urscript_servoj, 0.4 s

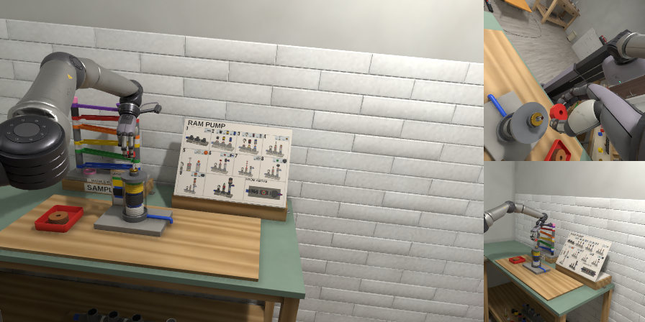R joints 116 3 -44 57 -154 106 -21, 464 -345 269, 0 0 -100, -95 31 0, 26, tips 12 20 104, 20 58 105, 5 60 106, -9 36 47. Torso joints 801. Base. Camera -521 -266 611, 85 -40 -34, -40 -91 9
servoj([2.0275, 0.0527, -0.7657, 0.9966, -2.6833, 1.8464, -0.3731])
rq_move(172)
set_thumb([0.012, 0.020, 0.104])
set_index([0.020, 0.058, 0.105])
set_middle([0.005, 0.060, 0.106])
set_ring([-0.009, 0.036, 0.047])
set_torso([0.801])
set_base([0.000, 0.000, 0.0000])

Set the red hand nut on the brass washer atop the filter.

servoj([1.9400, 0.0920, -0.7812, 0.8933, -2.6604, 1.8662, -0.3708])
rq_move(219)
set_thumb([0.012, 0.033, 0.101])
set_index([0.019, 0.053, 0.104])
set_middle([0.005, 0.053, 0.103])
